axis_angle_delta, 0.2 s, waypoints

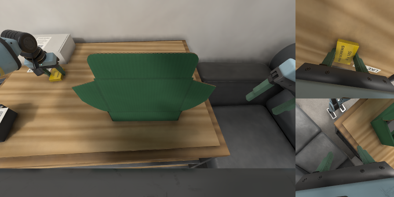R 396 -345 968, -4 27 -96, 42 88 23, 76. L 667 465 827, 24 4 -97, -19 98 0, 54. Base. Head 0 55. Camera 192 0 1285, 57 0 -82, 0 -100 0

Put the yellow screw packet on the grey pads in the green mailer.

right position: 0.0 -0.1 0.0; rotation: -0.12 0.80 0.60 0.3
left position: 0.0 0.0 0.3; rotation: 0.06 -0.45 0.89 0.1; gripper: 4.9
base: 0.0 0.0 0.0
head: -0.1 0.0
